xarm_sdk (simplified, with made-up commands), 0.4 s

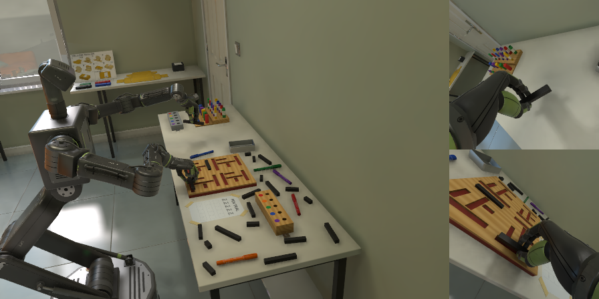R 495 -43 43, 23 -5 -97, 97 6 23, 10, tips 16 33 124, 24 59 126, 6 58 126, -10 42 56, -22 42 51. L 597 440 144, -1 0 -100, -65 -76 1, 10, tips 15 -33 124, 23 -57 126, 6 -58 125, -10 -43 56, -22 -42 51. Base. Camera 369 -1454 832, 18 89 -42, 97 -23 -7
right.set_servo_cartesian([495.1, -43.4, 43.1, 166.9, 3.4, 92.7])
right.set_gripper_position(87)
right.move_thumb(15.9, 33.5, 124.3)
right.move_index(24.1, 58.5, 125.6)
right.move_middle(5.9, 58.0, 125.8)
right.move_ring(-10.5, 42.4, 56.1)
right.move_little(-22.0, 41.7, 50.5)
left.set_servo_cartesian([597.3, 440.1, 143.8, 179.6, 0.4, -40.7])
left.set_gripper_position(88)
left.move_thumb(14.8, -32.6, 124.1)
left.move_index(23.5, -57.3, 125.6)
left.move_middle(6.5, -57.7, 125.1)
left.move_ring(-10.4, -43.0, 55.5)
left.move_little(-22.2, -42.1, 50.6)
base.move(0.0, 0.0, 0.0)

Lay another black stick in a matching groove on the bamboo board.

right.set_servo_cartesian([494.8, -39.9, 38.4, 167.2, 2.8, 92.6])
right.set_gripper_position(0)
right.move_thumb(17.5, 50.5, 118.3)
right.move_index(21.9, 49.4, 122.4)
right.move_middle(5.5, 49.3, 121.5)
right.move_ring(-10.2, 42.3, 56.3)
right.move_little(-21.4, 41.4, 50.6)
left.set_servo_cartesian([597.4, 440.1, 143.8, 179.6, 0.4, -40.7])
left.set_gripper_position(0)
left.move_thumb(16.8, -48.8, 119.0)
left.move_index(21.9, -48.5, 122.5)
left.move_middle(5.5, -50.2, 122.1)
left.move_ring(-10.7, -43.3, 55.4)
left.move_little(-21.4, -41.2, 51.0)
base.move(0.2, -0.2, 0.0)
